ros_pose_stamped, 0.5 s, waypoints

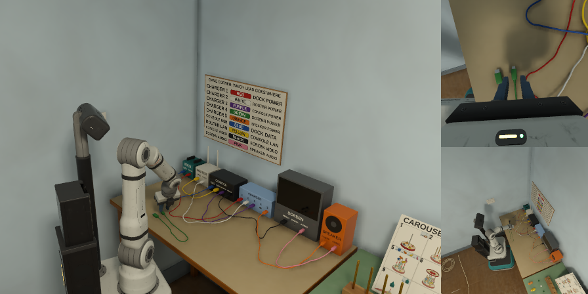R 290 303 42, -1 44 -90, 100 5 1, 25. Base. Camera -265 -1194 970, 46 81 -36, 87 -49 3
pose: {position: {x: 0.2898, y: 0.3034, z: 0.0419}, orientation: {x: -0.671, y: -0.706, z: -0.161, w: 0.161}}
gripper: {position: 0.0247}
base: {forward: 0.0000, left: 0.0000, turn_left: 0.000}

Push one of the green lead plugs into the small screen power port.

pose: {position: {x: 0.2889, y: 0.3146, z: 0.0149}, orientation: {x: -0.675, y: -0.704, z: -0.157, w: 0.158}}
